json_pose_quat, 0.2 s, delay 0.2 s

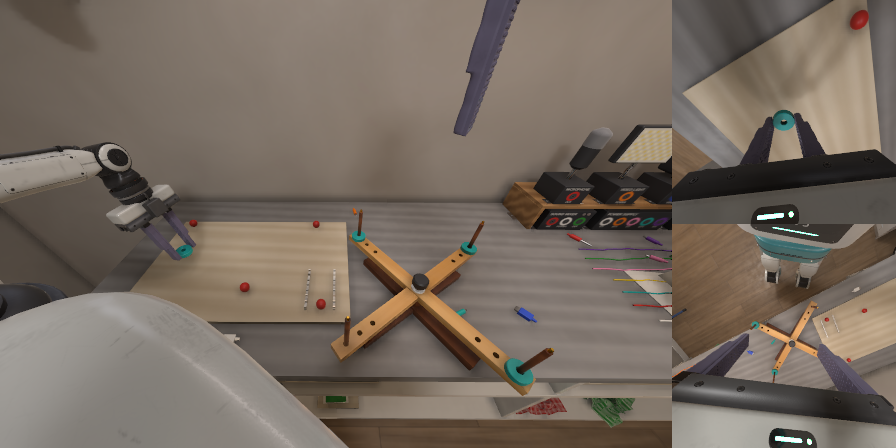R 372 8 474, 0 0 -100, 0 100 0, 128. L 241 637 80, 8 -19 -98, 96 29 2, 39. Base. Head 36 40. Camera 139 49 528, 62 44 -64, 58 -81 0
{"right": {"position": [0.372, 0.008, 0.474], "rotation": [0.000, 0.000, -1.000, 0.000], "gripper": 0.128}, "left": {"position": [0.241, 0.637, 0.080], "rotation": [0.090, 0.595, 0.797, -0.053], "gripper": 0.039}, "base": [0.000, 0.000, 0.000], "head": [0.620, 0.700]}

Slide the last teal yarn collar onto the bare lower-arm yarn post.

{"right": {"position": [0.372, 0.007, 0.474]}, "left": {"position": [0.252, 0.540, 0.105], "rotation": [0.075, 0.691, 0.716, -0.061], "gripper": 0.000}}
